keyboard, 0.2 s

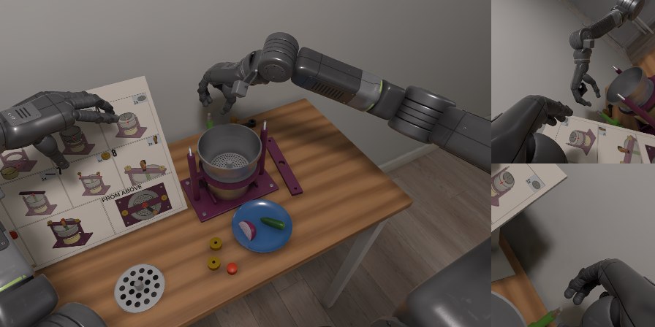R -60 501 634, -19 97 12, -83 -22 51, 30, tips 15 24 125, 24 69 126, 6 69 126, -10 40 66, -22 39 59. L -266 407 413, 18 87 46, -68 45 -58, 96, tips 15 12 123, 21 -106 124, 4 -106 125, -13 -107 122, -28 -104 102. Base. Camera 666, 2 75 67, 100 -2 0

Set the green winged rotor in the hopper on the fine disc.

R> a3 f14 w8 q1 x1
